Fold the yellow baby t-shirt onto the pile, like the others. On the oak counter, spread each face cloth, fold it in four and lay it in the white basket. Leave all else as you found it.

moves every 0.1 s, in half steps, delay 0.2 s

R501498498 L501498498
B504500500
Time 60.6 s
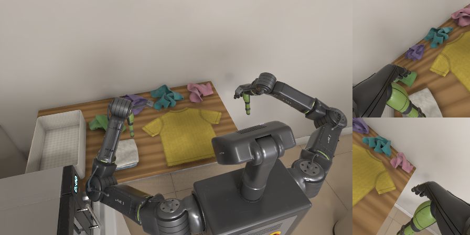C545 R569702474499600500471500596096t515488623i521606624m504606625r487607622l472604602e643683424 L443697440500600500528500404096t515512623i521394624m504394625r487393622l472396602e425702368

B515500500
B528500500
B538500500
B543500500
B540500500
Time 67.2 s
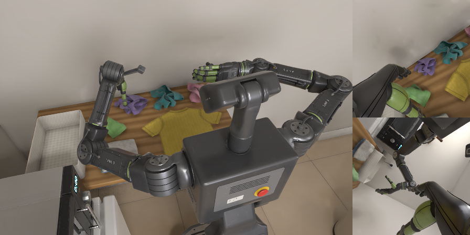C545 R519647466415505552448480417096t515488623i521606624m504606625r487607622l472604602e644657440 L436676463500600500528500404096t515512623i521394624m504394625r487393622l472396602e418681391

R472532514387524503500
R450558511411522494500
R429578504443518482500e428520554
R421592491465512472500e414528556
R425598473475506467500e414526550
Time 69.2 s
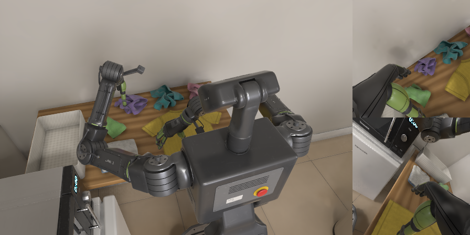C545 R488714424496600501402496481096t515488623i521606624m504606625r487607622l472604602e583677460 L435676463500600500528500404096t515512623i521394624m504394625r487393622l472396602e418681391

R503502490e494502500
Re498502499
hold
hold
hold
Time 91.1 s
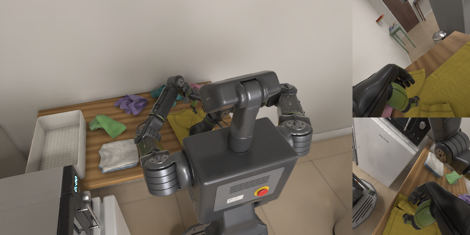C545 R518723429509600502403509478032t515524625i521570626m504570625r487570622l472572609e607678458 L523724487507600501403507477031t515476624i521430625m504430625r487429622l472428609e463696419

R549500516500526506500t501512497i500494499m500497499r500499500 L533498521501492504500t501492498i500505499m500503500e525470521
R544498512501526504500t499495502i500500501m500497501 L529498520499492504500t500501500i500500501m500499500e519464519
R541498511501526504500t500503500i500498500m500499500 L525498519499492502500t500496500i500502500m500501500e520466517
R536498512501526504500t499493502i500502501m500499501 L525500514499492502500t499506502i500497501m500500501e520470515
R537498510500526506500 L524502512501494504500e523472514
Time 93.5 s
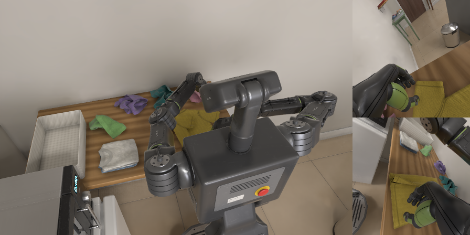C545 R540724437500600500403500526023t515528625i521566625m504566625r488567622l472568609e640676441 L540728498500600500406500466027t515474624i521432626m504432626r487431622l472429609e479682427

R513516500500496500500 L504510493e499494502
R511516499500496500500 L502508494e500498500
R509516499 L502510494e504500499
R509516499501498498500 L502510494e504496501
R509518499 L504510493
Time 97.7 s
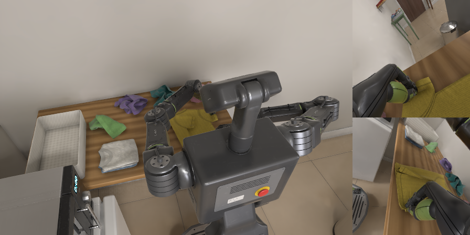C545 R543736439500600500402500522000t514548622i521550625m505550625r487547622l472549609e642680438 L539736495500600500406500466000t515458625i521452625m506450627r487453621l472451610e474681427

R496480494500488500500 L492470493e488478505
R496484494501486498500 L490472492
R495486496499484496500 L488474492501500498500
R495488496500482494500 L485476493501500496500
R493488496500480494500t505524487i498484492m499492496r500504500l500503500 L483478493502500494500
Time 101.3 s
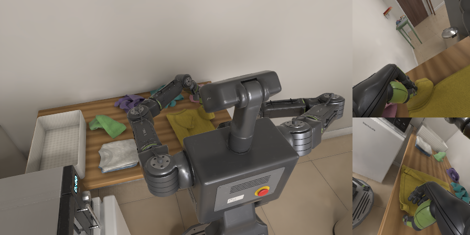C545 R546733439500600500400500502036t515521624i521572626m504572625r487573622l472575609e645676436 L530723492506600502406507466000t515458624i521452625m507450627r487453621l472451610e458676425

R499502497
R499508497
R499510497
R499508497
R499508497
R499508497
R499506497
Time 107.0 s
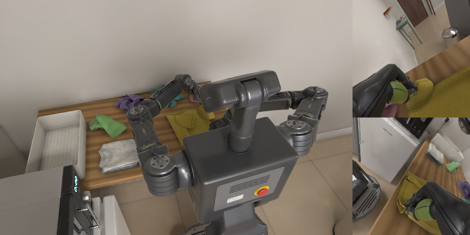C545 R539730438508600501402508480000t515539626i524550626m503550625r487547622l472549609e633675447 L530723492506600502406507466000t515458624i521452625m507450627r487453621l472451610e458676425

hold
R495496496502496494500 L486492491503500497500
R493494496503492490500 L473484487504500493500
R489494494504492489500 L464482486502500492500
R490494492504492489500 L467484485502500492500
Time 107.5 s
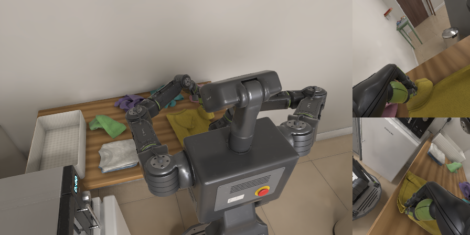C545 R539729438511599503403511477000t515539626i524550626m503550625r487547622l472549609e632675448 L529722491508600504406508466000t515458624i521452625m507450627r487453621l472451610e456676424

R492494493503492490500 L471488486502500492500e469500486
R491496495501492490500 L471492486502500492500
R491498495502492488500 L471494486502500494500
R492498493504492489500 L469498486502500494500
R490498492506492489500 L469500486502500492500
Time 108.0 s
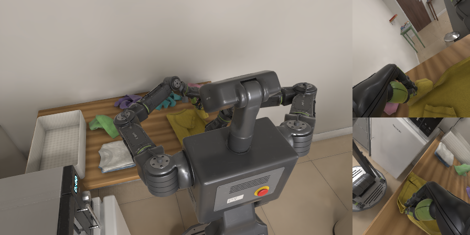C545 R537728437519598506406520471000t515539626i524550626m503550625r487547622l472549609e624674453 L521719489514599506407515466000t515458624i521452625m507450627r487453621l472451610e446677419

R489500494506492489500 L468502488503500490500
R489500494505492491500 L468506488503500490500
R492502493503492490500 L469510486502500492500
R492502493504492489500 L471510486502500492500
R492502493506492489500 L470510488502500492500
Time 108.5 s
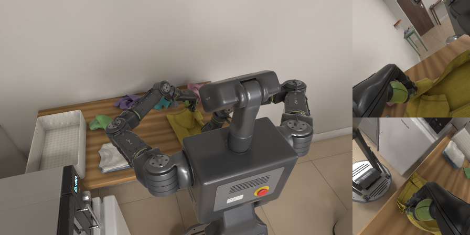C545 R535729436528595512412531465000t515539626i524550626m503550625r487547622l472549609e615673457 L513720486522597508409523466000t515458624i521452625m507450627r487453621l472451610e438681413

R491502495506492489500 L473514487502500492500
R492504493505492491500 L475514488502500492500
R492504493505492491500 L476516488504500495500
R492506493506492489500 L478518489504500495500
R492508493506492489500 L478518491502500494500
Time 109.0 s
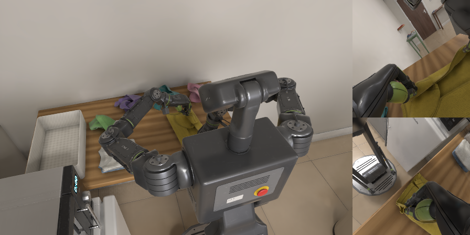C545 R532730435537591519419542459000t515539626i524550626m503550625r487547622l472549609e605672460 L504724483529595511411531467000t515457624i521452625m507450627r487453621l472451610e433687406

R492508493505492491500 L478522491502500494500
R494510494505492491500 L480524491502500494500e494516486
R494510494505492491500e469496505 L482524490502500494500e496514486
R495506496504494495500 L490514492
R499500497 Lt507467481
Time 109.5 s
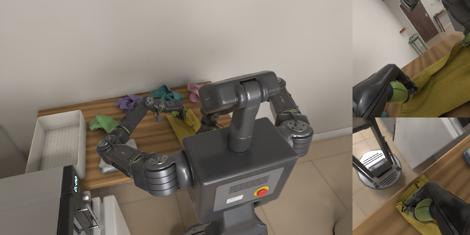C545 R530733434544586526427551456000t515539626i524550626m503550625r487547622l472549609e596672461 L498731481534593513413536468000t513454623i521451625m507452626r487453621l472451610e430692401

hold
hold
hold
hold
L503498499
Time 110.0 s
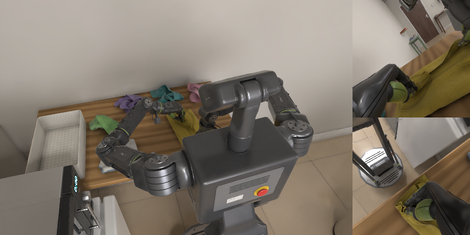C545 R530733434545585528428553455000t515539626i524550626m503550625r487547622l472549609e593671461 L498732480535593513413537468000t514454623i522451625m507451627r487453621l472451610e430693400

R503498499 L504498499
hold
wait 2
R497500495
R494500494501498498500
R492498493501496496500
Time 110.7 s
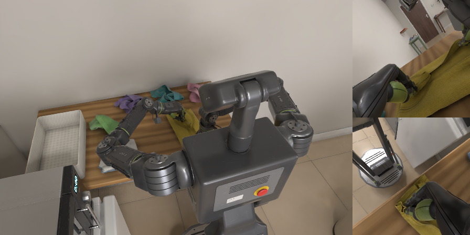C545 R530733434545585528428553455000t515539626i524550626m503550625r487547622l472549609e593671461 L498732481535593513413537468000t514454623i522451625m507451627r487453621l472451610e430693400

R492498493503496497500
R494498494
R494498494503498499500 Lt501504501i499500500m497499499r500496500l500498500
R497498495501498498500 Li499499500l500496500
Lt506467480i497523488m499513492r500501501l501500500
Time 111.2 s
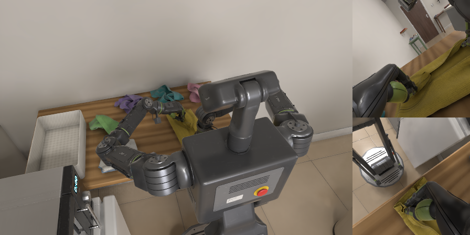C545 R528733433546584530430555454000t515539626i524550626m503550625r487547622l472549609e589671462 L498732481535593513413537468000t514454623i522451625m507451627r487453621l472451610e430693400

Lt506464480m501513493l500502500
Lr500503500
Li497521489
hold
Lt508469482
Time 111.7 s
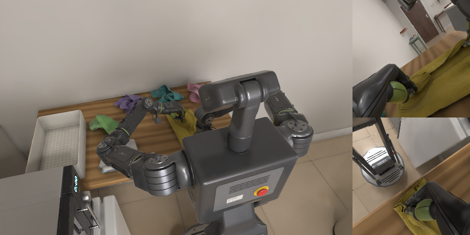C545 R527733432547583531431556453000t515539626i524550626m503550625r487547622l472549609e588671462 L498732481535593513413537468000t512453623i521452625m504450626r487452622l472451610e430693400

Lt503500501i499500500m501501499r500496500l500496500
Lt502506501i500496501m500499499
R501498498 Lt502505501
Lt503490496i500509497m500507498r500503500l500501500
R501498498498500506500t502517494i496493497m501499499r500504500l499504500 L499496497499500504500t503495498i500502499m500501499r500499501l499497500
R499496497494502511500t501501498i497504500m501509500r500513500l499511501 L497496497498500508500t503508500i500489501m500492500r500489501l499490500
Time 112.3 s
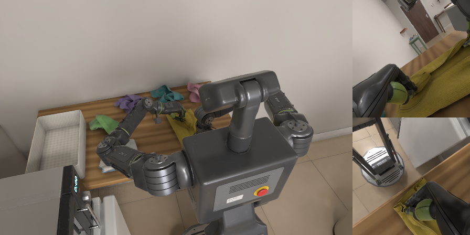C545 R527733432546583531431556453000t515539626i524550626m503550625r487547622l472549609e588671462 L498732480535593513413537468000t512457624i521451625m503449626r487449622l472448609e430693400

R499496497492502512500t501490499i499514500m501512500r500516500l499516501 L497496497498500508500t503517501i500483502m501484500r500483500l500482500
R499496497491502514500t502488499i499516500m500513500r501510500l501514500 L499496497498500508500t502517501i500482500m501488499r501488499l501486500
R501496498491502514500i499511498m500509500r500508500l501507499 L497496495497500510500i499488500m501490500r500491499
R499496497492502512500t500495500i499506499l501504499 L497496495497500510500l501497500
R499496497492502512500t500499500i500502500 L497496497497500510500r500497500
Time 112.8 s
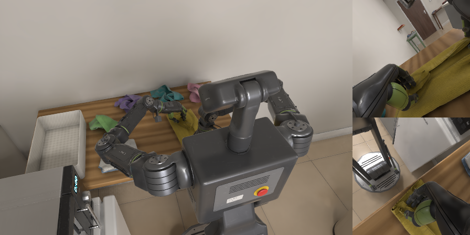C545 R526733432538589525425545451018t515530624i521563626m504563625r488562622l472566610e593673461 L497732480529595511411531467021t515472624i522436626m504436625r488435622l472431610e430691401

R499498497492504512500 L497498497497500510500
R499498497494504513500 L497496497498500508500
R499496497493502515500 L497496497498500508500
R499496497491502514500 L497496497497500510500
R499498497492502512500 L499496496498500508500
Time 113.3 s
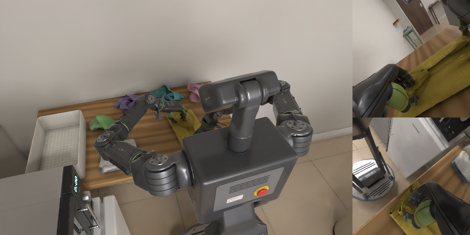C545 R525733431527595517419532451024t515527624i521566625m504566625r487566622l472568609e601675460 L495732480521597508409523466027t515474624i521432626m504432626r488432621l472430610e429687402

L499496496499500504500
R501498498 L499498497499500502500
R501498498500500500500
hold
R501492498499502502500t500494500i500505500m500506500r500506500l500506500 L501496498t500505501i500495500m500495500r500495500l500495500
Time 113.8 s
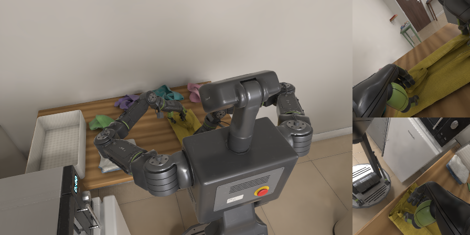C545 R524732431521597513417524450024t515527624i521566625m504566625r487566622l472568609e606677458 L494731479516598506408518466027t515474624i521432626m504432626r488432621l472430610e429685403

R501464503496508507500t500493500i500507500m500507500r500507500l500507500 L501482498499490502500
R504436508494516513500 L497468497499482502500
R505444512493522515500 L495462496499478502500
R503468516494526511500 L495466496499476504500e483470494
R503482522496528507500 L494474500499476504500e486470498
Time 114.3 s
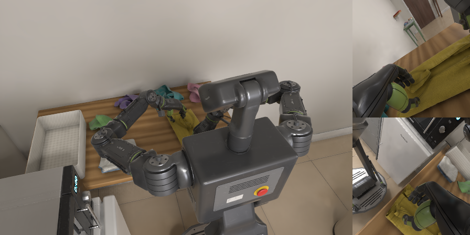C545 R524724432515599508411517457037t515521624i521573625m504573625r487573622l472575609e610675458 L494727479515599507411517458036t514479625i521428626m504427626r488427621l472425610e427683402

R505488531496528505500 L496482501497478501500
R507490538498530506500 L496492501496478501500
R510492541498530506500 L493496502496478501500
R512492546497530503500e526490490 L492496504496478499500
R511492550497530503500 L492498506496478499500
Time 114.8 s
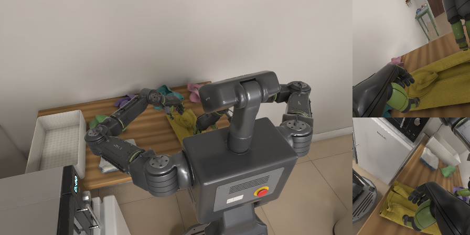C545 R526720441509600500402509482037t515521624i521573625m504573625r487573622l472575609e618674455 L492723480511599507422513439037t514479625i521427626m504427626r488427621l472425610e424677401

R510494554498528506500 L491498508496478499500
R509494557498528506500 L491498508496478501500
R508494559499530504500 L491498510496476501500
R508496559499530504500 L491498510496476499500
R506496561499528504500 L491498510496478499500
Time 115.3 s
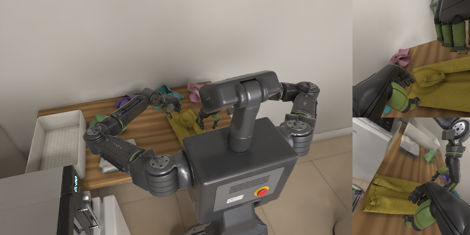C545 R528718456504600495401505510037t515521624i521573625m504573625r487573622l472575609e625672452 L489722482510599505437511423037t514479625i521427626m504427626r488427621l472425610e423675400

R502496559499528504500 L491498510496478499500
R498498558499530504500 L490498511496478499500
R494498557498530506500 L490498511496478501500
R488498555498530506500e487496508 L492498512494478500500
R483498553498528506500e477500512 L494498511496478499500
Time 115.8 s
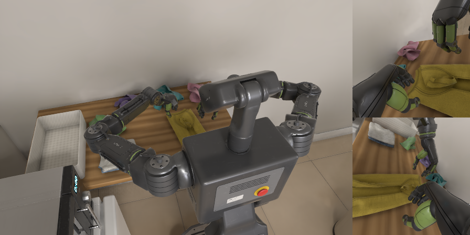C545 R528718473499600492407502537037t515521624i521573625m504573625r487573622l472575609e626673451 L487722486511599504456508411037t514479625i521427626m504427626r488427621l472425610e423674401

R472502554499528504500e465506516 L495496509496478499500
R461508555498528506500 L495498509496478499500
R450510555498528506500 L495502509497478497500e509498511
R447514552498528506500 L497508510499478496500e506502506
R450518545500528506500 L498516508499478496500
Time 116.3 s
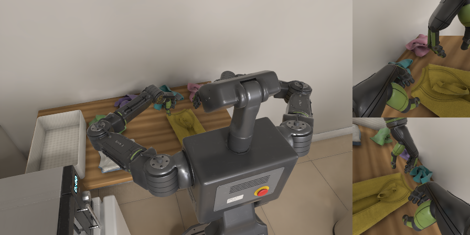C545 R521719489491599490421499561037t515521624i521573625m504573625r487573622l472575609e619674455 L485723489512599501476504403037t514479625i521427626m504427626r488427621l472425610e425674404

R457524536500526506500 L500522506500478494500
R464538526499516504500 L499524508500478494500
R475548517499508502500 L502526507499480496500
R487532506 L503516503501488498500
R498510499502500501500
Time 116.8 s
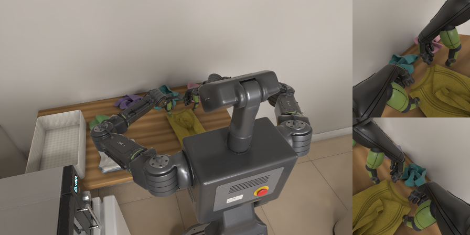C545 R508727500485598490435497576038t515521624i521573625m504573625r487573622l472575609e605679458 L484729492517599503497504400037t514479625i521427626m504427626r488427621l472425610e427677405

L501496498
L501496498500500500500
hold
hold
R501502498 L501502498
R501506496 L501508496
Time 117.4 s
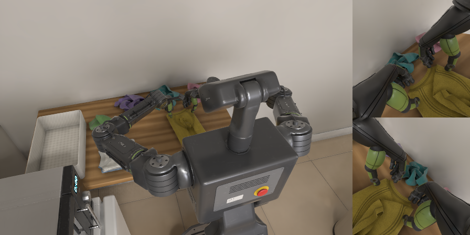C545 R507730500484598491435497576038t515521624i521573625m504573625r487573622l472575609e603681458 L485730492517598504500504400037t514479625i521427626m504427626r488427621l472425610e428679405

R500508494 L502512494
R500508494 L502510494
R500508494 L502510494
R501508496 L501510496
R501504496
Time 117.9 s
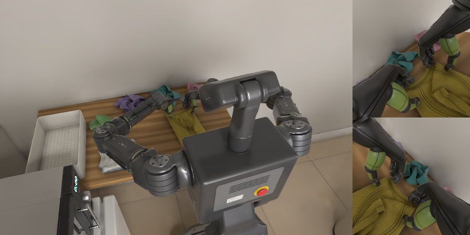C545 R507732500484598491435497576038t515521624i521573625m504573625r487573622l472575609e603683458 L485732492517598504500504400037t514479625i521427626m504427626r488427621l472425610e428680405

hold
hold
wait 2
R501502498 L501502498
R501508498 L501508498
R501512498 L501512496
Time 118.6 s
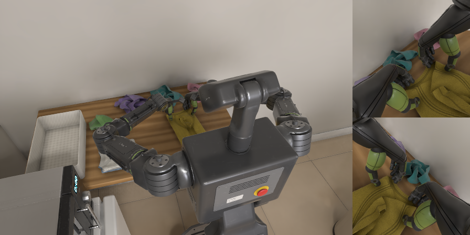C545 R507734500484598491435497576037t515521624i521573625m504573625r487573622l472575609e603683458 L485734492517598504500504400037t514479625i521427626m504427626r488427621l472425610e428681405

R501510498 L501510496
L501506498
hold
R501508498 Lt501501500
hold
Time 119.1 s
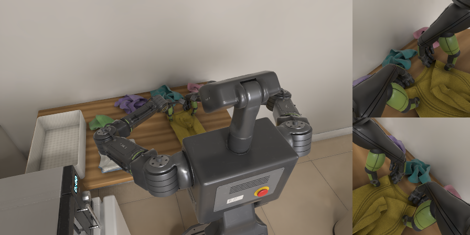C545 R507735500484598491436496576038t515520624i521573625m504573625r487573622l472575609e602684457 L485736492517598504500504400036t514479625i521427626m504427626r488427621l472425610e429682405

R501508496t500505500i500495500m500495500r500494500l500495500 Lt501493500i500507500m500506500r500505500l500504500
R504508493 L502504492t500494500
R508508490t500505500i500495500m500495500r500494500l500495500 L502506488t500494500i500507500m500506500r500505500
R508510490t500505500i500495500m500495500r500494500l501495500 L499506489t500495500i500507500m500506500r500505500l500505500
R507510492t500504500i500495500m500495500r500494500l501495500e506498500 L499506489t500495500i500507500m500506500r500505500
R507510492t500503500i500495500m500495500r500494500l500495500 L499506489t500495500i500507500m500506500r500505500l500505500
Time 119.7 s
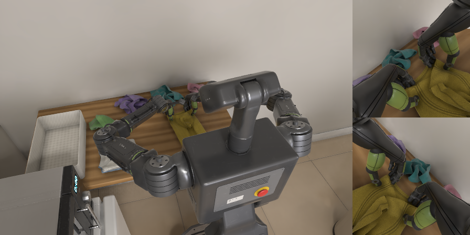C545 R507735499484598491435497576031t515523624i521569625m504569625r487568622l472571609e603684457 L485736491517598504500504400027t515475625i521434626m504432626r488431621l472428610e429682404

R507510492t500503500i500495500m500495500r500494500l500495500 L499506489t500496500i500508500m500506500r500505500l500506500
R507510492t500503501i500495500m500495500r500494500l500495500 L499506489t500496500i500508499m500506499r500505500l500506500
R508510490i500494500m500495500r500494499l500495500 L499506489t500495500i500509499m500507499r500505500l500506500
R508510490t500503501i500494500m500494500r500494499l500495500 L499506489t500495500i500508498m500506499r500505500l500506500
R508510490t500504500i500493499m500494499r500494500l500495500 L499506489t499495500m500506500r500505500l500506499
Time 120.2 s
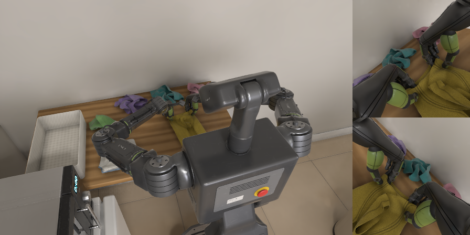C545 R509735498484598491435496576016t515530624i521561626m504561626r487558622l472562609e605683457 L485736489517598504500504400009t515467625i521445626m504441626r488439622l472437610e427682403

R509510490t500504500i500493499m500494499r500495500l500495500 L499506491t499494499m500506499r500505500l501507499
R509510492t500504500i500494499m500494499r500495500l500495500 Lt499497499i499502499m500507499r500505500l501506500
Rt500504500i500494499m500494499l500495500 Lt500490497i499506498m500504498r500508500l500506500
Rt500505500i500494499m500499499l500495500 Lt501483494i499511496m501505497l500504500
Rt500506500i500494499 Lt502477491i498514495m501506496
